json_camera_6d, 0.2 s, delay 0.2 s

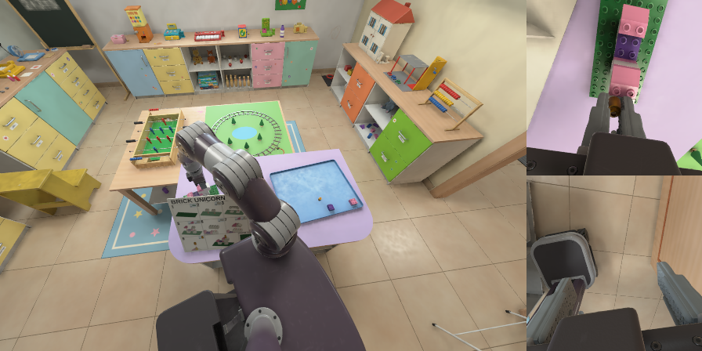R 528 611 364, 0 56 83, 42 75 -51, 94. L -309 49 904, 0 56 83, -41 -76 51, 14. Base. Head 65 56. Camera 1676, 0 -56 -83
{"right": {"position": [0.528, 0.611, 0.364], "rotation": [0.906, -0.350, 0.238, 0.423, 0.751, -0.507], "gripper": 0.094}, "left": {"position": [-0.309, 0.049, 0.904], "rotation": [-0.912, 0.338, -0.233, -0.410, -0.756, 0.510], "gripper": 0.014}, "base": [0.000, 0.000, 0.000], "head": [1.134, 0.975]}

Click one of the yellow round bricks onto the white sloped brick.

{"right": {"position": [0.528, 0.610, 0.364], "rotation": [0.906, -0.350, 0.238, 0.423, 0.750, -0.508], "gripper": 0.094}, "left": {"position": [-0.309, 0.049, 0.904], "rotation": [-0.912, 0.339, -0.231, -0.410, -0.754, 0.514], "gripper": 0.045}, "base": [0.000, 0.000, 0.000], "head": [1.134, 0.975]}
